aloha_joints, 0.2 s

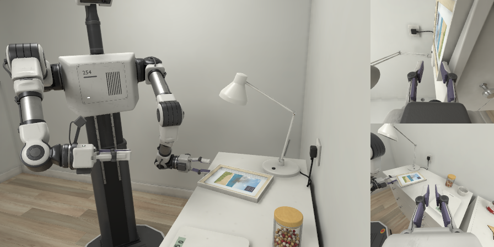R joints 108 0 72 90 -79 -153, 674 -34 1153, 11 98 -16, 98 -8 16, 14. L joints 70 -7 107 -120 -109 121, 395 376 901, 65 75 -6, -4 -5 -100, 40. Torso joints 827. Camera 1375 -152 1435, -88 39 -28, 41 91 -5
[1.228, -0.117, 1.875, -2.091, -1.896, 2.105, 0.42, 1.883, -0.002, 1.254, 1.568, -1.378, -2.667, 0.15, 0.827]

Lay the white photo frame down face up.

[1.229, -0.134, 1.898, -2.067, -1.903, 2.130, 0.42, 1.884, -0.002, 1.256, 1.568, -1.378, -2.668, 0.15, 0.827]
